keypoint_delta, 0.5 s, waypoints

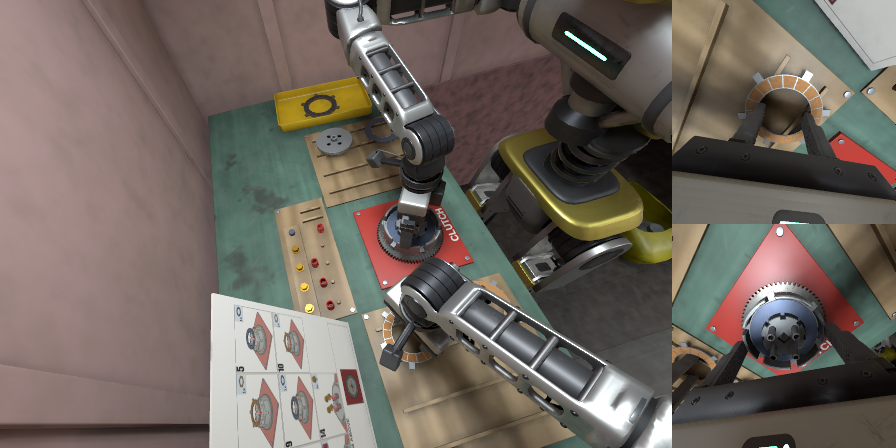R 104 534 350, 0 100 0, 32 0 95, 110. L 84 579 140, 0 100 0, -62 -1 78, 52. Base. Camera 599, -8 84 54, 100 9 0

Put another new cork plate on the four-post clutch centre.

R500460520500500500500500500 L500475515496500504504500496 B500500500
